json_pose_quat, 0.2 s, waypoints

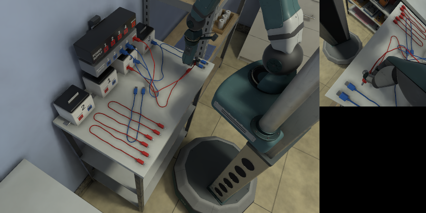R 397 13 77, 16 -58 -80, -20 77 -60, 0, tips 43 52 114, 20 46 121, 5 40 64. Base. Camera -109 656 841, 42 -38 -82, -61 -79 5
{"arm": {"position": [0.397, 0.013, 0.077], "rotation": [0.046, -0.124, 0.940, -0.314], "gripper": 0.000, "thumb": [0.043, 0.052, 0.114], "index": [0.020, 0.046, 0.121], "middle": [0.005, 0.040, 0.064]}, "base": [0.000, 0.000, 0.000]}

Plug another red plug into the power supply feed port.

{"arm": {"position": [0.421, 0.052, 0.145], "rotation": [0.147, -0.383, 0.864, -0.292], "thumb": [0.026, 0.055, 0.117], "index": [0.020, 0.041, 0.118], "middle": [0.005, 0.039, 0.064]}}
